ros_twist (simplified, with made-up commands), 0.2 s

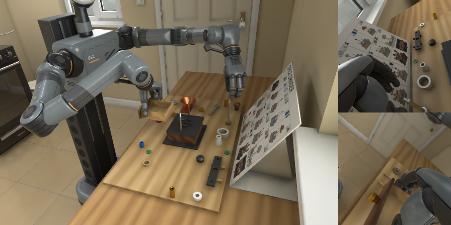R 468 -110 129, 1 0 -100, -20 98 0, 92, tips 16 -9 123, 28 100 124, 6 100 125, -14 42 56. L 725 72 164, 0 0 -100, -65 76 0, 38, tips 17 -19 123, 26 -74 125, 6 -74 125, -13 -40 66. Base. Camera 1003 -778 610, -48 71 -52, 85 53 -7

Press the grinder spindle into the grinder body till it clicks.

right_twist: {linear: {x: -0.009, y: 0.005, z: -0.203}, angular: {x: 0.01, y: -0.02, z: -0.01}}
right_gripper: {position: 0.077}
right_thumb: {thumb_x: 0.000, thumb_y: 0.000, thumb_z: 0.000}
right_index: {index_x: 0.000, index_y: 0.000, index_z: 0.000}
right_middle: {middle_x: 0.000, middle_y: 0.000, middle_z: 0.000}
right_ring: {ring_x: 0.000, ring_y: 0.000, ring_z: 0.000}
left_twist: {linear: {x: 0.000, y: 0.000, z: 0.000}, angular: {x: 0.00, y: 0.00, z: 0.00}}
left_gripper: {position: 0.039}
left_thumb: {thumb_x: 0.000, thumb_y: 0.000, thumb_z: 0.000}
left_index: {index_x: 0.000, index_y: 0.000, index_z: 0.000}
left_middle: {middle_x: 0.000, middle_y: 0.000, middle_z: 0.000}
left_ring: {ring_x: 0.000, ring_y: 0.000, ring_z: 0.000}
cmd_vel: {linear: {x: 0.000, y: 0.000}, angular: {z: 0.00}}
